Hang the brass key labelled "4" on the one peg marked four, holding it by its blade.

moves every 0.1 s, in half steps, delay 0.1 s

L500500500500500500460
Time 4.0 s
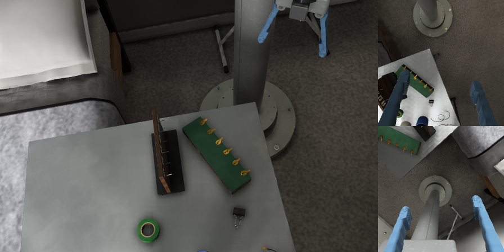C562 R474661430500600500407500537124e404615472 L544666384500600500593500464124e619632366

L497502497500494500460
L491506493500486500460
L481514484500470500500
L470524473500454500460
L457538463500434500460
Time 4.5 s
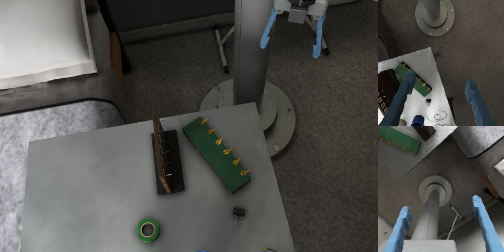C562 R474661430500600500407500537124e404615472 L542668383500600500596500473089e618632365

L446552453500416500460
L438566447500404500460
L432578443498396501478
L431588442498392501500e443572478
L431596442498390501500e442580480
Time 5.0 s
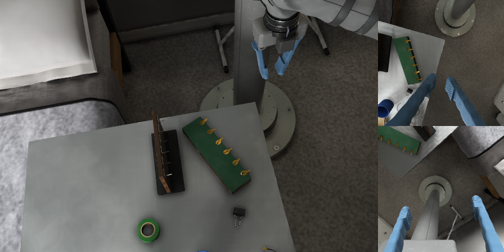C562 R474661430500600500407500537124e404615471 L532677374500600501597499524021e610639361

L434602445496388500500e442584485
L437608446491388495500e439568488
L443612450488388487500e429548490
L449616454487390477500e416526491
L456620460488390470500e405516493
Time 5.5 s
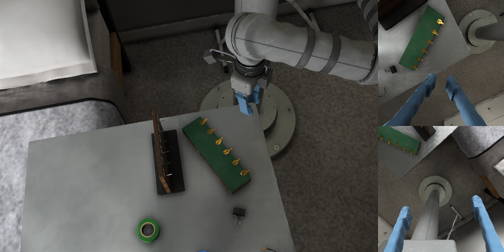C562 R474661430500600500407500537124e404615472 L519699362505600499547498588021e598653357

L462622466490390465500e397512496
L469620472494394464500e401526501
L478614477498398468500
L483600485500410474500
L491586493501424482500e463554511
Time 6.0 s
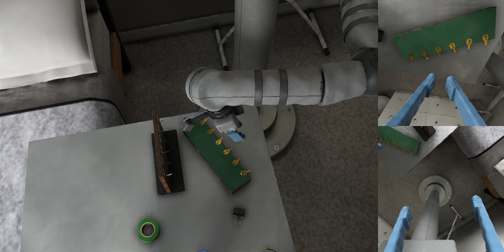C562 R474661430500600500407500537124e404615471 L512723356527596508476499597021e579657357

L495568498503440490500e481542507
L496550500500456496500
L497532499500472500500
hold
L500506500
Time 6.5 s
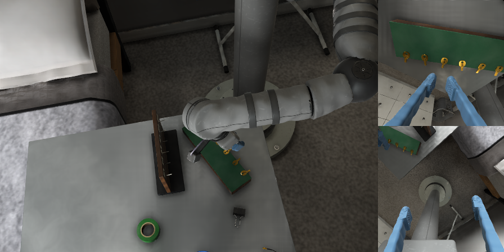C562 R474661430500600500407500537124e404615472 L511734355529594520443500582021e574666358

L500502500500498500500
hold
hold
L500502500
L500514500500502500500
L498528501
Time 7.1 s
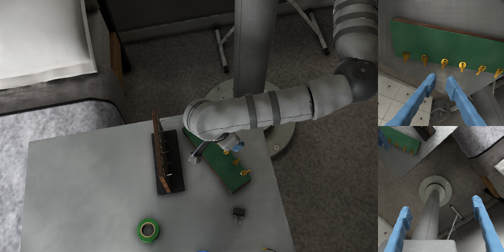C562 R474661430500600500407500537124e404615472 L511735355528594520442500581021e574667358

L497536499500504500500
L497536499
L495528498
L494520496
L494512496
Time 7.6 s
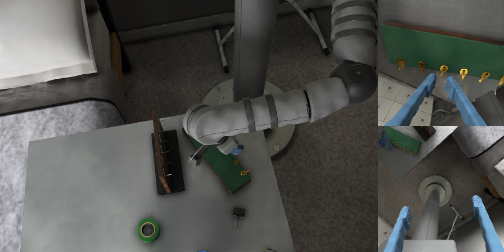C562 R474661430500600500407500537124e404615472 L510741355529594520443500582021e573669359

hold
L497504499
hold
hold
hold
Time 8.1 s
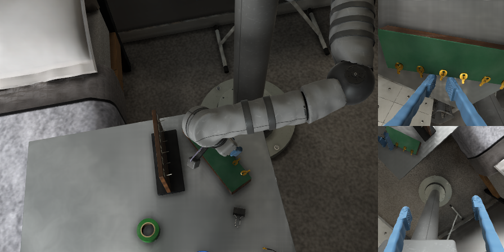C562 R474661430500600500407500537124e404615472 L510742355529594520444500583021e572670359

L500500500500500500479
hold
hold
hold
hold
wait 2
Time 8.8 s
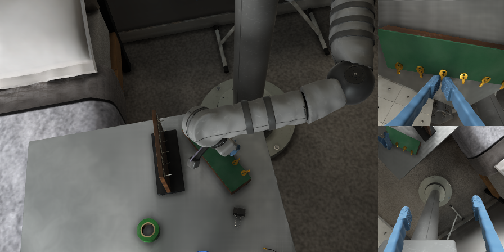C562 R474661430500600500407500537124e404615472 L510742355529594520444500583003e572670359

hold
L500492500497502508500
L502484499493504516500
L500476500490508528500
L498472501486510536500
L489464500485512543500
L483460500484512545500
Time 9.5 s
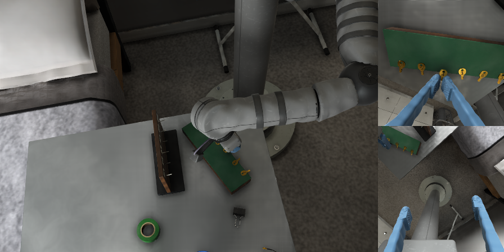C562 R474661430500600500407500537124e404615472 L510739355518597514447498585003e580671359

L472456500485514547500
L463458500485514547500
L455462501484514545500e556532516
L449468501482514546500
L444472501482514546500
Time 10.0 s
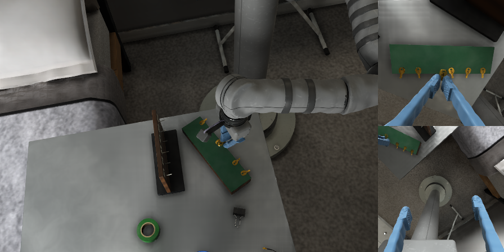C562 R474661430500600500407500537124e404615472 L504732355488599502456493590003e595675360

L442478500483514548500
L438482501483514548500
L435486500483514548500
L435490498483514548500
L435492498483514548500
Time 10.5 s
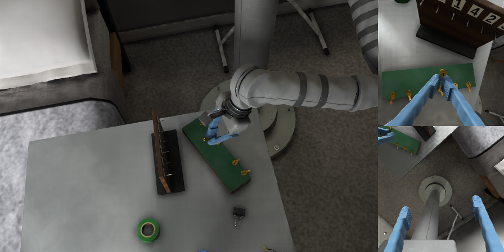C562 R474661430500600500407500537124e404615472 L492727355458590493468492594003e602683364

L434496497483514548500
L434498497483512548500
L436502496483512548500
L442504495483512548500
L448506495483512544500
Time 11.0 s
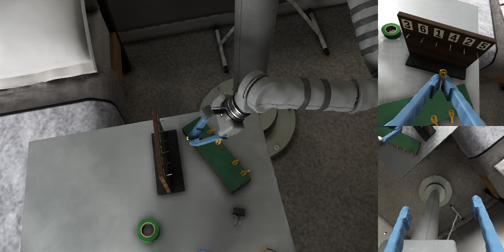C562 R474661430500600500407500537124e404615472 L479726354431572489479495598003e606694371

L455506495486510536500
L461506494490506523500
L466506496
L474506495
L480504497
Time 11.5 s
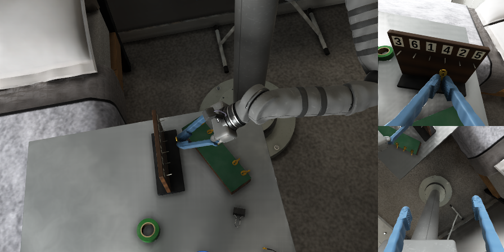C562 R474661430500600500407500537124e404615472 L470727353417554488486500599003e606703377

hold
hold
hold
hold
L496502501
L493504503
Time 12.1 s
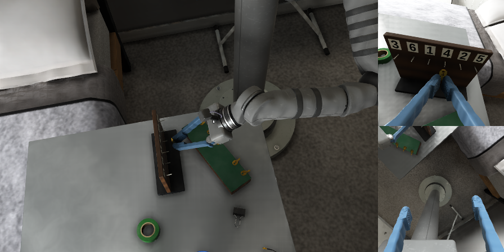C562 R474661430500600500407500537124e404615472 L468728353416553488486500599003e604704377

L490504502
L487504501
L487504501
L487504499
L488504498
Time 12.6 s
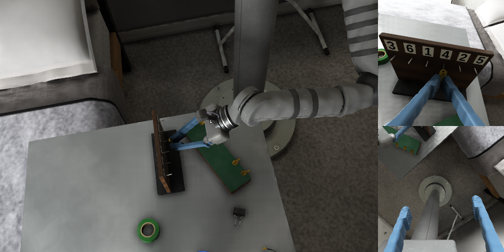C562 R474661430500600500407500537124e404615472 L466729353416553488486500599003e602705377

L488504498
L488502498
L487502499
L487502499
L487504499
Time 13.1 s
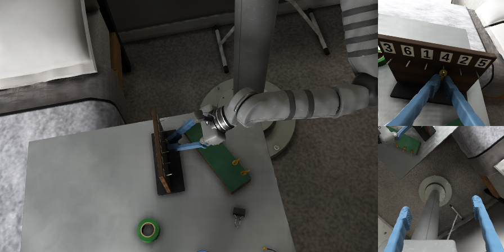C562 R474661430500600500407500537124e404615472 L463729353416553488486500599003e599705377

L490504497
hold
hold
L498500501
hold
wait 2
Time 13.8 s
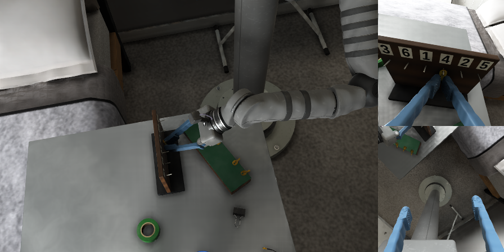C562 R474661430500600500407500537124e404615472 L462730352416553488486500599003e597706377

L500500500501500502520
hold
hold
hold
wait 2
L503500501
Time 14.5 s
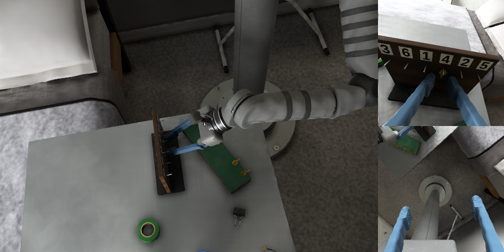C562 R474661430500600500407500537124e404615472 L462730352416553488486500599026e598706377

L512498502
L527494504
L547488505
L566478508
L578464512
